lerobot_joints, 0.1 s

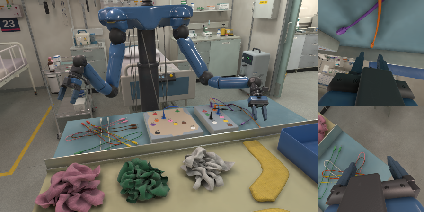R joints 42 15 131 0 -110 0, 430 -531 187, 45 -40 -80, -67 -74 0, 94. L joints 37 31 71 40 -72 125, 671 496 59, 73 -21 -65, 27 96 0, 40. Torso joints 656. Base. Camera 1576 -230 630, -89 16 -42, 19 98 -3
{"right_j1.pos": 42.0, "right_j2.pos": 15.4, "right_j3.pos": 131.3, "right_j4.pos": -0.1, "right_j5.pos": -109.7, "right_j6.pos": -0.2, "right_grip.pos": 100, "left_j1.pos": 37.4, "left_j2.pos": 31.4, "left_j3.pos": 71.2, "left_j4.pos": 40.0, "left_j5.pos": -72.3, "left_j6.pos": 125.1, "left_grip.pos": 43, "t1.pos": 656.0, "forward.pos": 0.0, "left.pos": 0.0, "turn_left.pos": 0.0}

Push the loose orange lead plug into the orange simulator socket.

{"right_j1.pos": 42.0, "right_j2.pos": 15.4, "right_j3.pos": 131.3, "right_j4.pos": -0.1, "right_j5.pos": -109.7, "right_j6.pos": -0.2, "right_grip.pos": 100, "left_j1.pos": 37.2, "left_j2.pos": 31.6, "left_j3.pos": 70.4, "left_j4.pos": 40.0, "left_j5.pos": -71.7, "left_j6.pos": 125.0, "left_grip.pos": 43, "t1.pos": 656.0, "forward.pos": 0.0, "left.pos": 0.1, "turn_left.pos": 0.0}
